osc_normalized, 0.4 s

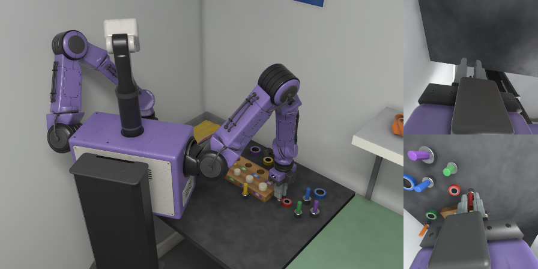R 295 -435 98, 0 -1 -100, -84 55 0, 15. L 360 100 168, 0 0 -100, -48 -88 0, 20. Base. Camera -874 -492 1159, 79 24 -57, 28 -96 -2

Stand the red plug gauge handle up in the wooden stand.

[0.298, 0.311, 0.048, 0.004, -0.002, 0.209, 0.82, 0.000, 0.000, 0.000, 0.000, 0.000, 0.000, 0.57, 0.000, 0.000, 0.000]
